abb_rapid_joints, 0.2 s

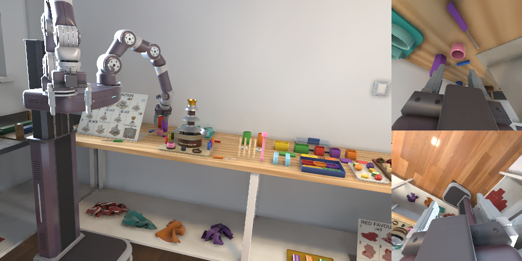R joints 46 -9 43 101 0 46 0, 276 -407 1137, 0 0 -100, -71 -70 0, 94. L joints 53 33 64 63 113 -32 140, 201 564 893, -34 36 -87, -74 -67 1, 59. Torso joints 830. Base. Camera 896 -1207 1337, -24 94 -25, 96 26 6
T_ROB_R: MoveAbsJ [45.7,-9.3,42.5,100.9,0.4,46.1,-0.4], vmax, fine, tool0;
T_ROB_R: g_MoveTo 94.0;
T_ROB_L: MoveAbsJ [53.5,33.5,63.9,62.9,112.9,-32.3,140.4], vmax, fine, tool0;
T_ROB_L: g_MoveTo 58.8;
Set_torso [829.8];
Set_base [0.0,0.0,0.0];

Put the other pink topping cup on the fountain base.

T_ROB_R: MoveAbsJ [45.7,-9.3,42.6,100.9,0.3,46.0,-0.3], vmax, fine, tool0;
T_ROB_L: MoveAbsJ [54.2,37.9,62.9,59.3,113.2,-33.2,141.5], vmax, fine, tool0;
Set_base [0.0,-0.1,0.0];
